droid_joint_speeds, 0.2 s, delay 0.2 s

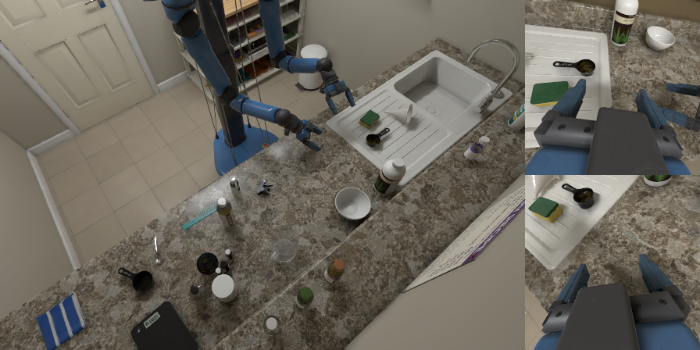R joints -19 21 80 24 -56 -31, 659 60 69, 55 54 -64, 70 -71 0, 92. L joints 9 5 112 19 -60 -19, 634 236 154, 85 -15 -50, -17 -98 0, 92. Torso joints 761. Base. Camera 1226 -652 1215, -43 28 -86, 61 79 -4

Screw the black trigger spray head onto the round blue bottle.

[0.22, -0.02, 0.27, -0.16, -0.51, 0.15, 0.02, 0.02, 0.00, -0.01, 0.02, 0.00, -0.02, 0.02, 0.000, 0.000, 0.000, 0.00]
